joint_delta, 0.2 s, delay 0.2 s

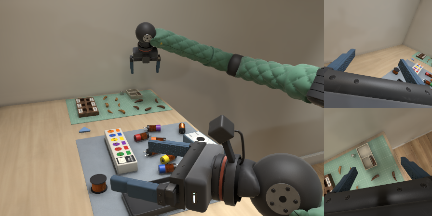R joints -65 77 87 97 -121 116 94, 424 -953 142, -16 -40 -90, -93 37 0, 110. L joints 64 26 -47 106 -128 40 15, 868 -85 242, 60 -80 -7, -80 -60 -2, 110. Torso joints 443. Camera 1032 270 490, -46 -81 -37, -87 50 0

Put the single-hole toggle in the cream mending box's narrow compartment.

R502499500503499499502500
